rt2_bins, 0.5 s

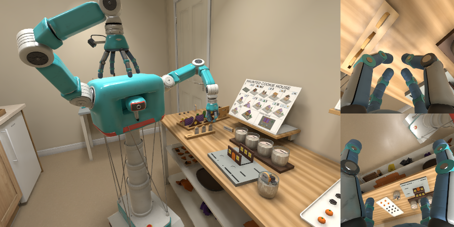R 372 -195 531, 0 0 -100, 0 100 0, 126, tips 0 -73 123, 72 0 123, 0 72 123, -72 0 123. L 298 465 132, 3 3 -100, 38 92 3, 22, tips 0 18 123, 18 0 123, 0 -17 123, -18 0 123. Base. Camera 992 -479 598, -73 60 -33, 65 76 -5

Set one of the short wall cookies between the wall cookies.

0 128 128 128 128 128 128 0 128 128 128 128 128 128 128 128 128 128 128 128 61 194 127 126 127 189 210 128 128 128 128 128 128 128 128 128 128 128 128 128 128 128
